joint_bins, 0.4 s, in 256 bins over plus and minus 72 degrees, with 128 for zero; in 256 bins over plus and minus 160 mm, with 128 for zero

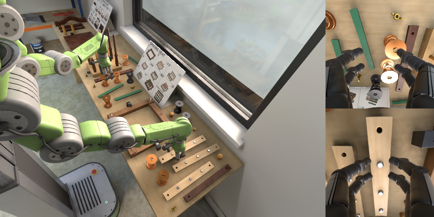R joints 6 17 32 25 154 89 60, 565 -245 23, 0 0 -100, 3 100 0, 33, tips 18 -24 146, 18 26 146, -18 26 146, -18 -24 146. L joints 33 -3 56 39 144 112 21, 463 442 113, 0 0 -100, -1 100 0, 66, tips 18 41 147, 18 -41 147, -18 -41 147, -18 41 147. Torso joints 809. Base. Camera 192 -547 911, 42 51 -75, 83 -54 9

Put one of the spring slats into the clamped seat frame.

125 111 155 138 117 154 120 37 128 128 128 128 128 128 128 128 128 128 128 128 128 128 128 128 128 128 128 133 128 128 128 128 128 128 128 128 128 128 128 128 128 128 128 128
